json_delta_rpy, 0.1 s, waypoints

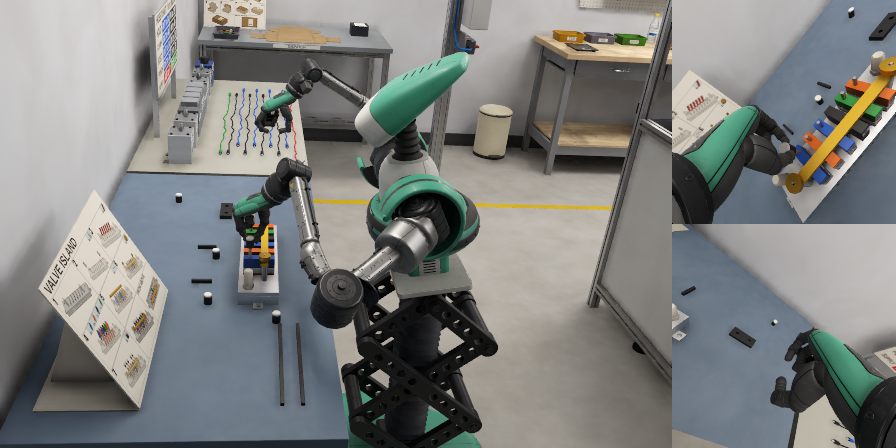R 379 -418 224, 0 2 -100, 100 0 0, 16, tips 17 25 106, 17 68 108, 7 44 74, -10 40 66, -21 39 59. L 439 82 133, 1 -1 -100, -94 35 -2, 4, tips 16 -33 124, 16 -59 125, 7 -45 62, -10 -44 55, -22 -42 50. Base. Camera 421 1564 897, -11 -89 -44, -99 9 7

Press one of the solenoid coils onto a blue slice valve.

{"right": {"position": {"x": 0.1, "y": 0.4, "z": -0.5}, "grip": 0.18, "thumb": {"thumb_x": 0.0, "thumb_y": 0.1, "thumb_z": -0.1}, "middle": {"middle_x": 0.0, "middle_y": 0.0, "middle_z": -0.4}, "ring": {"ring_x": -0.1, "ring_y": -0.1, "ring_z": -0.7}, "little": {"little_x": 0.5, "little_y": 0.0, "little_z": 0.1}}, "left": {"position": {"x": 0.7, "y": -1.4, "z": -3.5}, "rotation": {"roll": 0.1, "pitch": 0.1, "yaw": -0.1}, "grip": 0.00, "thumb": {"thumb_x": 1.3, "thumb_y": -18.6, "thumb_z": -6.5}, "index": {"index_x": 3.1, "index_y": 18.9, "index_z": -7.9}, "middle": {"middle_x": -0.1, "middle_y": 0.2, "middle_z": 0.3}, "ring": {"ring_x": -0.3, "ring_y": 0.1, "ring_z": 0.8}, "little": {"little_x": 0.3, "little_y": 0.0, "little_z": 0.0}}, "base": {"forward": 0.0, "left": -0.4, "turn_left": 0.0}}
